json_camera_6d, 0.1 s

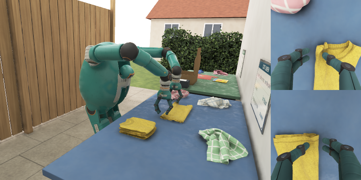R 176 139 1175, -3 97 26, -89 -15 43, 34, tips 0 -26 145, 12 25 147, -12 25 147. L 301 82 1420, -2 96 27, 89 14 -44, 33, tips 0 26 145, 12 -24 146, -12 -25 146. Base. Camera 1290, 4 -97 -26
{"right": {"position": [0.176, 0.139, 1.175], "rotation": [-0.451, 0.216, -0.866, -0.892, -0.145, 0.428], "gripper": 0.034, "thumb": [0.000, -0.026, 0.145], "index": [0.012, 0.025, 0.147], "middle": [-0.012, 0.025, 0.147]}, "left": {"position": [0.301, 0.082, 1.420], "rotation": [0.460, -0.233, 0.857, 0.888, 0.144, -0.438], "gripper": 0.033, "thumb": [0.000, 0.026, 0.145], "index": [0.012, -0.024, 0.146], "middle": [-0.012, -0.025, 0.146]}, "base": [0.000, 0.000, 0.000]}

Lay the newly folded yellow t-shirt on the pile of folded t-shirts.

{"right": {"position": [0.177, 0.118, 1.170], "rotation": [-0.451, 0.215, -0.866, -0.892, -0.146, 0.429], "gripper": 0.034, "thumb": [0.000, -0.026, 0.145], "index": [0.012, 0.025, 0.147], "middle": [-0.012, 0.025, 0.147]}, "left": {"position": [0.302, 0.059, 1.414], "rotation": [0.460, -0.233, 0.857, 0.888, 0.144, -0.438], "gripper": 0.034, "thumb": [0.000, 0.026, 0.145], "index": [0.012, -0.025, 0.146], "middle": [-0.012, -0.025, 0.146]}, "base": [0.000, 0.000, 0.000]}
